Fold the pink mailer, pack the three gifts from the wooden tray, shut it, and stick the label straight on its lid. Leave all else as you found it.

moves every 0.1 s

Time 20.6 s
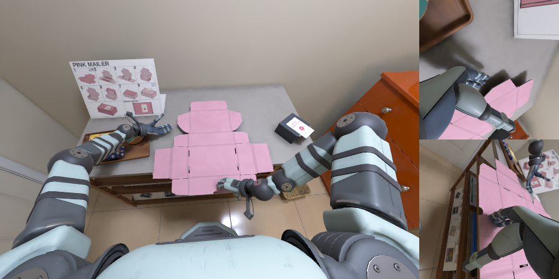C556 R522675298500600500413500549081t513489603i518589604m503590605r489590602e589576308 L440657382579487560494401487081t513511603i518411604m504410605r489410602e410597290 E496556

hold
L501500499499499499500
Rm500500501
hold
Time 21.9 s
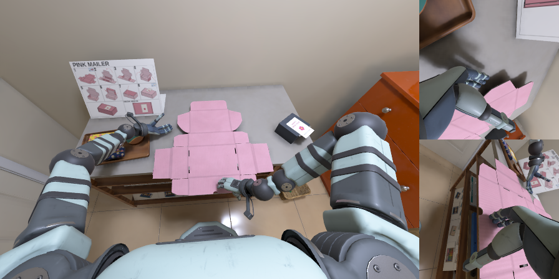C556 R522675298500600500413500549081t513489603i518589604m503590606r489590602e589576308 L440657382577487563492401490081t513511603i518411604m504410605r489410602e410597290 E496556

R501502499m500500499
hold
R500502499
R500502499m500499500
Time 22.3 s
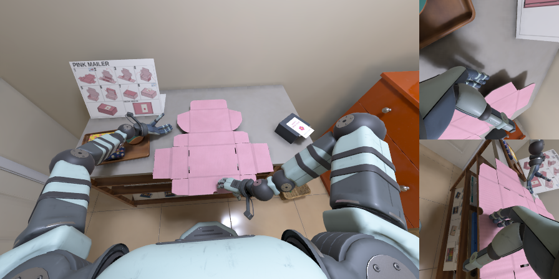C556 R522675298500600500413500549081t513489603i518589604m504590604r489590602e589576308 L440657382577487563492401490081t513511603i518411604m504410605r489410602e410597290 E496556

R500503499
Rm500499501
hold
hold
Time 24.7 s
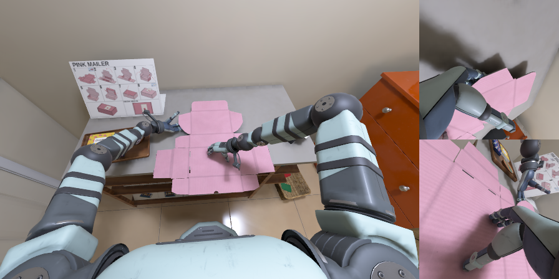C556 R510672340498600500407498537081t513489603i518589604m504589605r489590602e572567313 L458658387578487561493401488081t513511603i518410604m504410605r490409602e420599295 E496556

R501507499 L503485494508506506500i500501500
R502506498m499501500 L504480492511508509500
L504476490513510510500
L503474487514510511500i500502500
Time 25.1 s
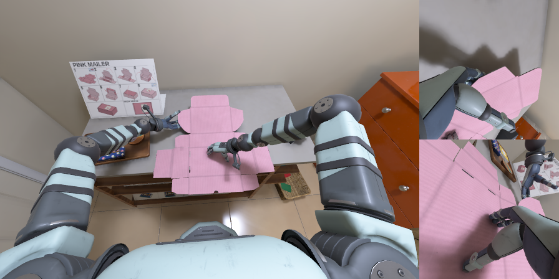C556 R510672341497600501407497537081t512489603i518589604m504589605r489590602e572568314 L460652385585489552502403476081t513511603i518411604m504410605r490408602e416590296 E496556

L503474484514510511500i500504501r500502501
L504474483514510511500i500505501r500503501
L504477481514511511500i500505502e495470500
Rt501502501m499502501 L504480480513511511500i500506502
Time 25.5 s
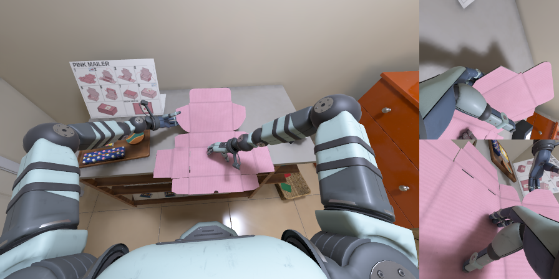C556 R510672341497600501407497537081t512488603i518589604m504589605r489590602e572568314 L461641377593496535514413454081t513510603i518414605m504410605r489409602e412576295 E496556

L504481479513511511500i500506502r500503501
L504482479513510511500i500507501r500503501
L504485477514511511500i500506501
Rm498503500 L504488476514511510500i500506501
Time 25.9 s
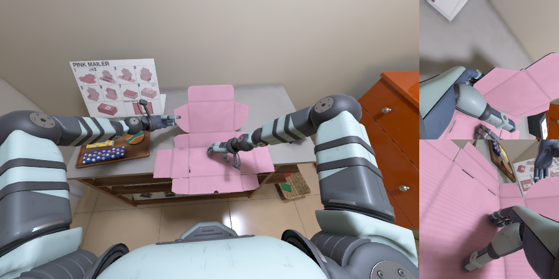C556 R510672341497600502407497537081t513489603i518589604m504589605r489590602e572568314 L463635369597505523519424438081t513511603i517418605m504410605r489411603e410565294 E496556

Rt501502501 L504489475513511510500r500502500
L503490475513511510500i500505501
L503493474513512510500i500505501r500501500
Rm498503500 L502496475512513510500
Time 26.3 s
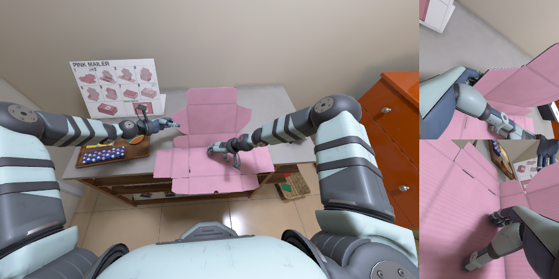C556 R510672341497600501407497537081t512489603i518589604m503589605r489590602e572568314 L464632357598518508517442420081t513511603i518420606m504410605r489412602e409557291 E496556

L502498474512513509500i499505501r500499500
Rt501502501 L502499474513513509500
Rm498503501 L501500474513513509500
Rt501503501 L501502475512513510500r500499500
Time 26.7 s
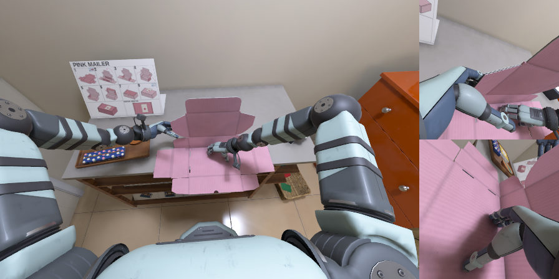C556 R510672341497600501407497537081t513489603i518589604m503590605r489590602e572568314 L465632348595530497510457410081t513511603i517422607m504410605r489411602e408553290 E496556

L500504475512513510500i499502500
Rm499503500 L501505476512512509500
L502505478511512508500i499501500
L504505482510511507500
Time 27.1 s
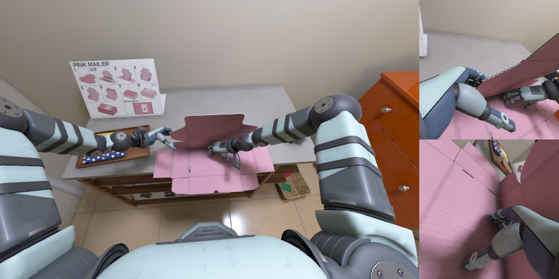C556 R510672341497600502407497537081t513490603i518589604m503590605r489590602e572568315 L465634338589544487498474404081t513511603i517422606m504410605r489410602e409550289 E496556

L505504487507508505500i500501500
L506503492504505503500i500501500
L504501496
Rm499502500 Li501501500
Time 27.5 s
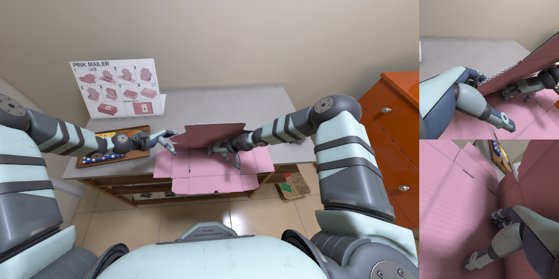C556 R510672341497600501407497537081t513489603i518589604m503590605r489590602e572568314 L467635334585550483492480402081t513511603i517421606m504410605r489410602e410549290 E496556

L501500499500500500500
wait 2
Li500502501
hold
Rm499501500 Li500503501
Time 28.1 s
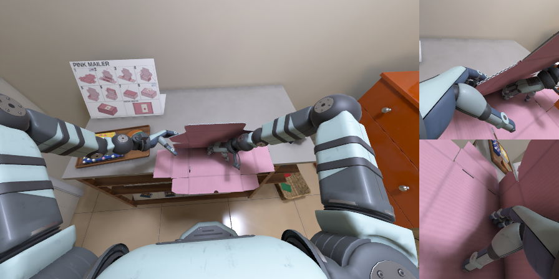C556 R510672341497600501407497537081t513489603i518589604m503590605r489590602e572568314 L467635334585550483492480402081t513511603i517420606m504410605r489410602e410549290 E496556

L501501501
Li500502500
hold
L500500499i500500499
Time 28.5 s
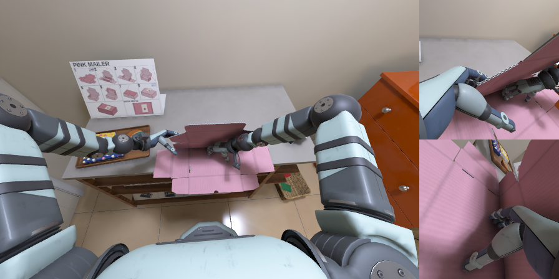C556 R510672341497600501407497537081t513489603i518589604m503590605r489590602e572568314 L467636334585550483492480402081t513511603i517422606m504410605r489410602e410550290 E496556

Li500499500
L500499502
L500499508498499499500i500501500
L499499517496497498500
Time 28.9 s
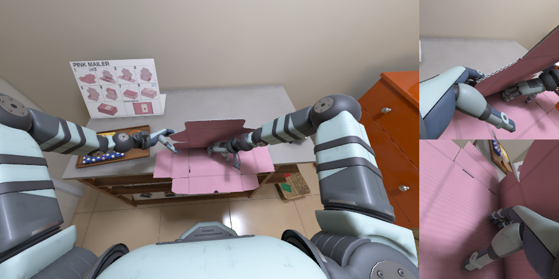C556 R510672341497600501407497537081t513489603i518589604m503590605r489590602e572568315 L467635336586549483493479403081t513511603i518420606m504410605r489410602e410550290 E496556

L498499528493495496500i499502500
Rm499500501 L497500535492494495500
L497503538492493495500
L497508537492492495500i500502501
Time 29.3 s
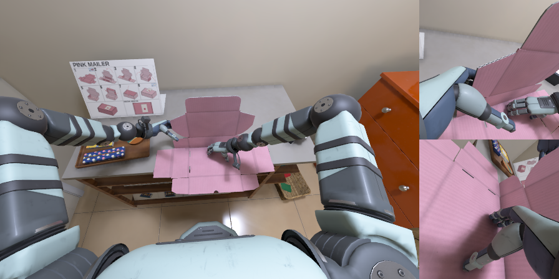C556 R510672341497600501407497537081t513489603i518589604m503590605r489590602e572568314 L465636351590541486499469405081t513511603i517421606m504410605r489410602e411555293 E496556

L497513536492492495500
L496518535493493496500i500502501
L495519534494493496500
L488516528495494496500
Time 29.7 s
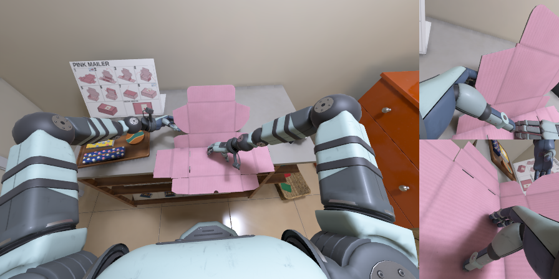C556 R510672341497600501407497537081t513489603i518589604m503590605r489590602e572568314 L463643365594533491506459409081t513511603i517422607m504410605r489410602e413569296 E496556

L475510518496496498500i500493499
Rt501503501 L464505509498498499500i500490498
Rm499500501 L460501503i500490497
L467500497503502501500
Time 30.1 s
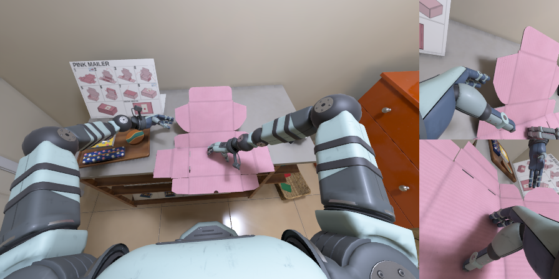C556 R510672341497600502407497537081t513489603i518589604m503590605r489590602e572568314 L448645368594532492507457410081t513511603i517414605m504410605r489410602e410578294 E496556

L480498491508508504500
L490497488510512507500
L493496487511514508500
L494496486512515507500
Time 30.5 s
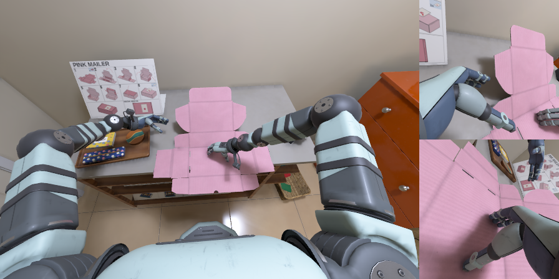C556 R510672341497600502407497537081t513489603i518589604m503590606r489590602e572568314 L443644363589543481495470405081t513511603i517415605m504410605r489410602e407579293 E496556

Rt501504501m499500500 L494497486512515507500
L493498486511514507500
L494497486511514507500
L494497485511514507500
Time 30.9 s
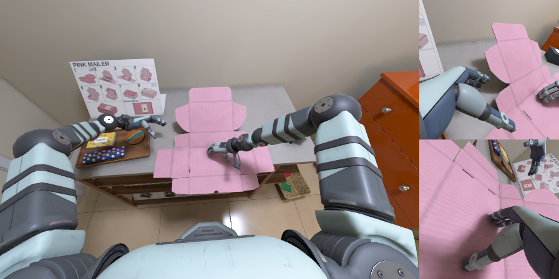C556 R510672341497600501407497537081t513489603i518589604m503590605r489590602e572568314 L440644357579555472477484404081t513511603i517415605m504410605r489410602e407578292 E496556

L495496485511514507500
Rt501505501 L494496485512515507500
L494497486512514507500
Rt502506502m499499501 L494497486512514508500
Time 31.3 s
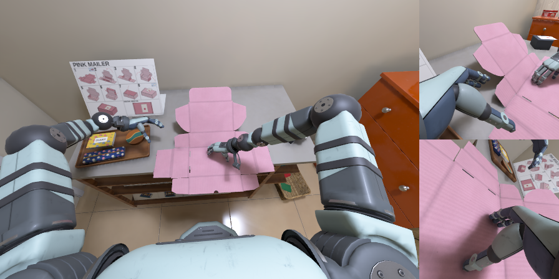C556 R510672341497600501407497537081t513489603i518589604m503590605r489590602e572568314 L437643352567566468461495408081t513511603i517415605m504410605r489410602e407575292 E496556

L495497485511514508500
L494497485511515507500
Rt502507502 L494497485511515507500
L494497485511514507500
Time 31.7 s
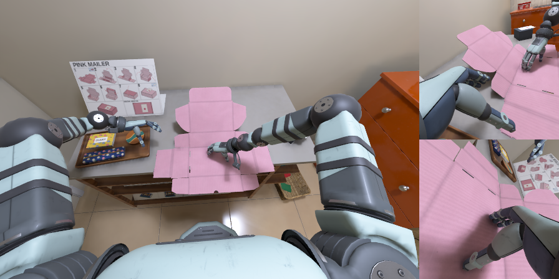C556 R510672341497600501407497537081t513490603i518589604m503590605r489590602e572568314 L434642345551580467441505419081t513511603i517415605m504410605r489410602e408569293 E496556

L494497485511514508500
Rt501506501 L496499481512513508500e507477501
L499501476514511507500e511472501
Rm499498501 L500501477512508505500
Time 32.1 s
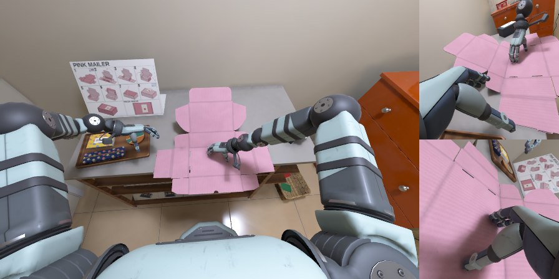C556 R510672341497600501407497537081t513490603i518589604m503590605r489590602e572568314 L432642337536590475427511432081t513511603i517415605m504410605r489410602e411560294 E496556

Rt501507502 L500500487
L500500497501501501500
hold
Rt501506501 L500500500
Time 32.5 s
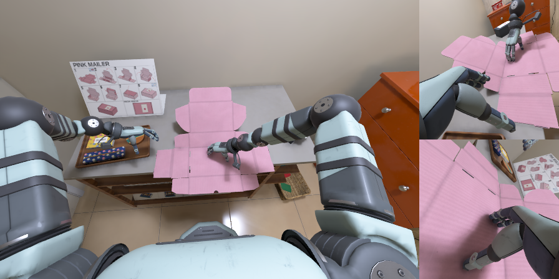C556 R510672341497600501407497537081t513490603i518589604m503590605r489590602e572568314 L432642335535591477426512434081t513511603i517415605m504410605r489410602e413556294 E496556

Rt501505500
hold
Rt501504500 L503502490504499501500
Rm499497501 L506506473511498502500
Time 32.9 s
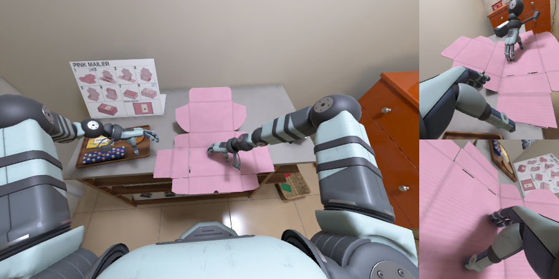C556 R510672341498600501407497537081t513491603i518589604m504590605r489590602e572568314 L433643333534592481426514434081t513511603i517415605m504410605r489410602e414555294 E496556

L509509459517496503500e504477494
L511510454518494503500e496484492
Rt500503501 L513512453518493502500e483496489
Rm499497501 L516514453518494501500e471511487
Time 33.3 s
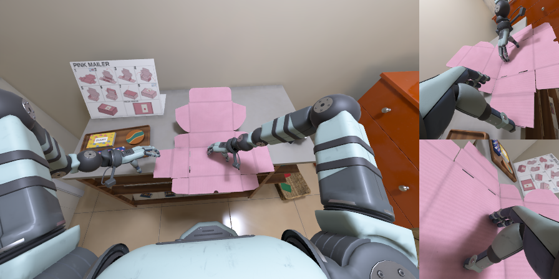C556 R510672341498600501407497537081t513491602i518589604m503590605r489590602e572568315 L438648316531595509432528433081t513511603i517415605m504410605r489410602e412549291 E496556

L521517453517494499500e458527482
L527519455516494498500e448546472
L531520461515494496500e450560468
Re498504501 L533519467513496494500e462568467
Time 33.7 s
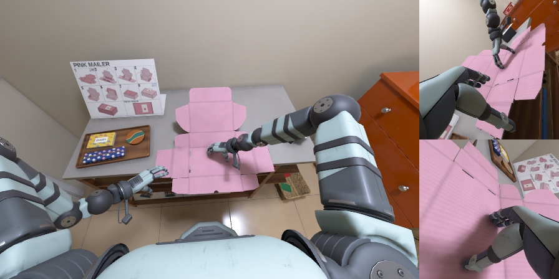C556 R510672341497600501407497537081t513491603i518589604m503589605r489590602e572568315 L450656299532589532439545435081t513511603i517415605m504410605r489410602e394566280 E496556

L534519472511496493500e473571466
L533519476509497493500e489568473
L533519478508497493500e506567484
L536519477508497492500e519569489
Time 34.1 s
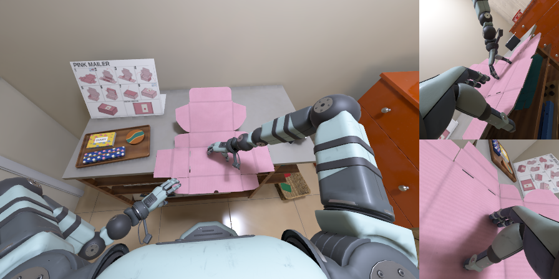C556 R510672341497600501407497537081t513491603i518589604m503589605r489590602e572568315 L464663291538581545447559439081t513511603i517415605m504410605r489410602e389595269 E496556

L538521476508496492500e523569481
L540524474509496492500e525567469
L539527475509496492500e528561461
L537532479507497493500e530552460
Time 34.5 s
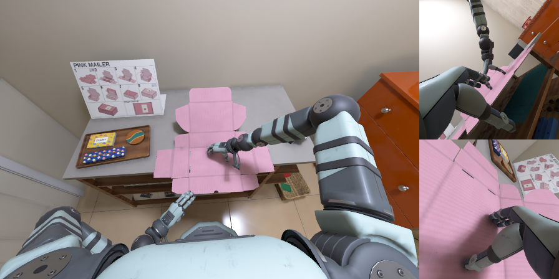C556 R510672341497600501407497537081t513491603i518589604m503590605r489590602e572568315 L481674282544570557457572445081t513511603i517415605m504410605r489410602e399622259 E496556

L532540487504498496500e529542462
L523541502502499498500e525529474
L514533519e520516494
L507515526497501502500e505500512
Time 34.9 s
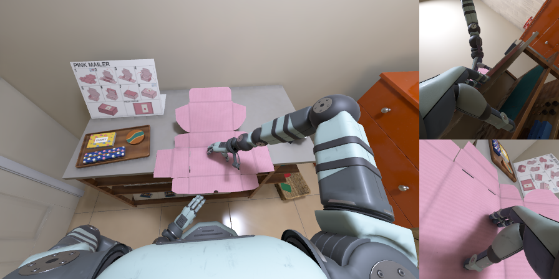C556 R510672342498600501407497537081t513491603i518589604m503590605r489590602e572568315 L489687283545566560460575447081t513511603i517415605m504410605r489410602e410635249 E496556

Rm500498500 L501490521492503506500
L497473511489505510500
Rt500503500 L495467507487506512500r499498499
L496465508486507513500r499496498
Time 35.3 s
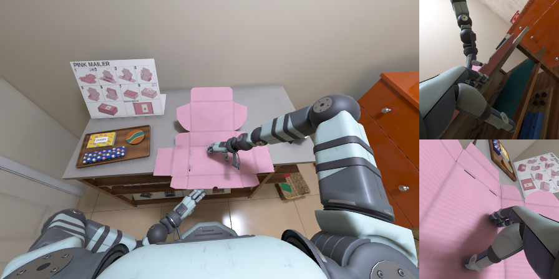C556 R510672342498600501407498537081t513491603i518589604m502590605r489590602e572568315 L488679289538581544447559439081t513511603i517415605m504410605r490414604e402625257 E496556

L497466510486507513500r499495498
L498467513487507513500r499493497
Rm501497501 L498469515487507513500
Rm502497501 L498471519488507514500r499493497e490444531
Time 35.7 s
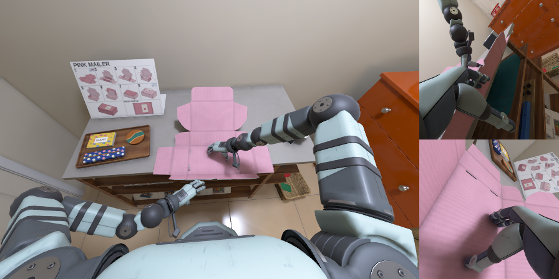C556 R510672342498600501407498537081t513493603i518589604m502590605r489590602e572568315 L486668294526593524433536435081t513511603i517415605m504410605r490412602e393607268 E496556

L498473523488508514500r499493498e499435537
L498477527488507515500e511432542
L497482531489506516500i501496499r499494498e526434543
L496487527491504513500r498495498
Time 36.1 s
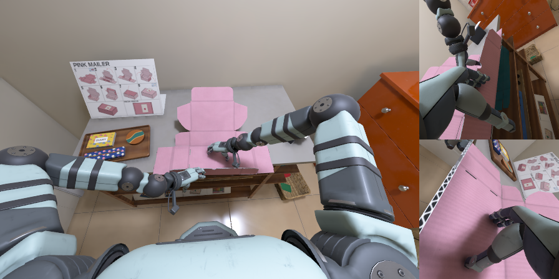C556 R510672342498600501407498537081t513493603i518589604m503590605r489590602e572568315 L485660302511599508422514439081t513511603i517414605m504410605r491409602e396582283 E496556

L497493515495501507500
Rm502496501
Lr497496499
Lr497498500
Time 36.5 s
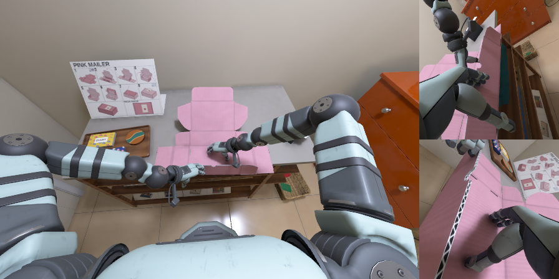C556 R510672342498600501407498537081t513493603i518589604m504590605r489590602e572568315 L483659306505600504421506439081t513511603i518411604m504410605r491407601e400575287 E496556

Rt501501500 Lr496498500
Lr496499500
L500501509498500503500r496499500
Rt501501501m500496502 L500502521494501508500
L500504525493501510500r496500500
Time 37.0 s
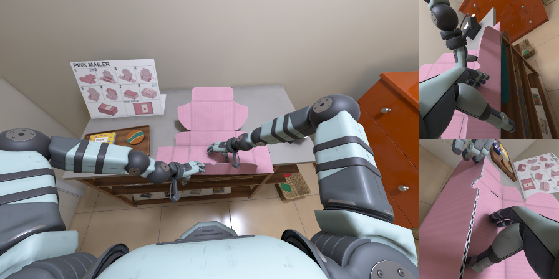C556 R510672342498600502407498537081t512493602i518589604m504590605r489590602e572568315 L483659309501600500420501440081t513510603i518411604m504410605r490408602e404572291 E496556

Rt502501501 L500505520495500508500r497500500
L499504512497499504500r497500500
L499502505499499502500r497500500
hold
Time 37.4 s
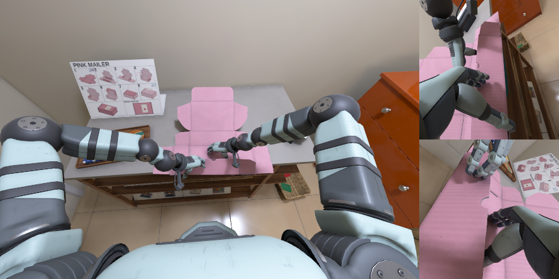C556 R510672342498600501407497537081t513493603i518589604m504589606r489590602e572568315 L482661314494600495420492441081t513510603i518411604m504410605r489409602e409569294 E496556

Rm500497500
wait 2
Rt502501500m500498500 Lr497500500
L499500500
Lr498500500
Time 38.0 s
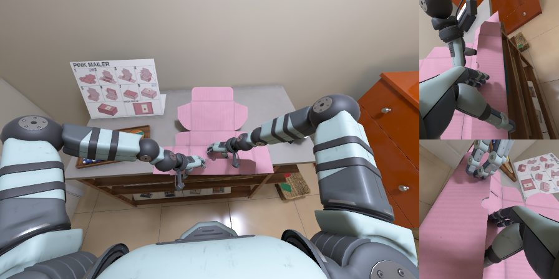C556 R510672341498600501407498537081t513493603i518589604m504590605r489590602e572568315 L483660315493600495420492441081t513510603i518411604m504410605r489410602e409569294 E496556

Lr498500500
Rt503500500m499498501
hold
Lr499500500
hold
hold
hold
hold
Lr499501501
hold
hold
Rt504500500
hold
Lr499501500
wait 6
Lr500501500
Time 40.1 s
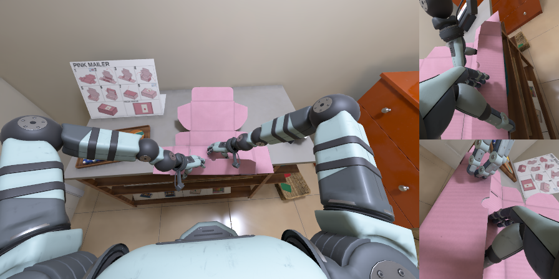C556 R510672341498600501407498536081t513493603i518589604m503590605r489590602e572568315 L482660315493600495420492440081t513511603i518411604m504410605r489410602e409569294 E496556

hold
L499501499
L497500494501500498500
Rt505500500 L494499486503500496500
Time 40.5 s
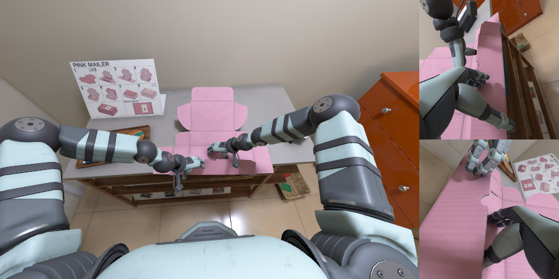C556 R510672341498600501407497536081t513493603i518589604m504590605r489590602e572568314 L482660314494600496420493441081t513511603i518411604m504410605r490410602e408569293 E496556

L486501476505500493500
L478503469506500491500r498500500
L469505476505499492500e452522454
L463507490504499494500
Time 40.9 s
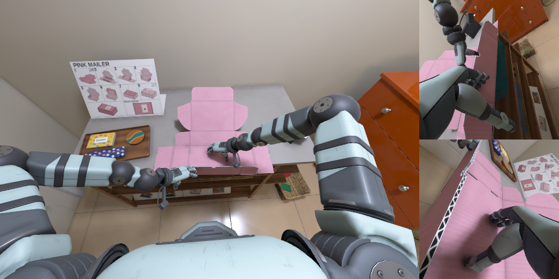C556 R510672341498600501407497536081t513493602i518589604m504590605r489590602e572568314 L475661304505600504420506440081t513511603i518411604m504410605r489411602e393576280 E496556

L462507509
L464505521501500499500
L466505521r499499500
Rm500498500 L468508510500501500500
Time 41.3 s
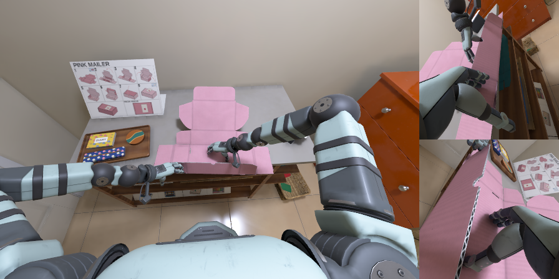C556 R510672342498600501407497537081t516493602i518589604m502590605r489590602e572568315 L458664309508599506420510441081t513511603i518411604m504410605r490412602e384576267 E496556

Rt501501500 L476511488
L485513473500502501500r498498500
Rm502498501 L491510479499502501500
Rt500501501 L495505500499502501500r500499500
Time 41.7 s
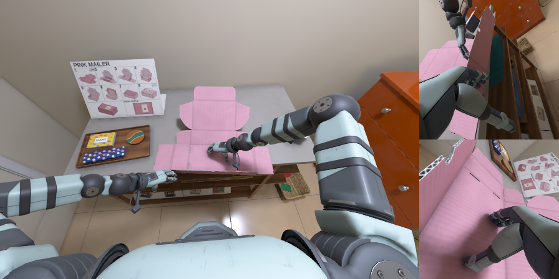C556 R510672342498600501407498537081t515493602i518589604m502590605r489590602e572568315 L452668302508599506419510443081t513511603i518411604m504410605r489409602e381578259 E496556

L503500523499503501500r501500500
L513496536499505501500e517497533
Rt500501500m502497501 L521493538497509500500r501501500
L526493531495514499500
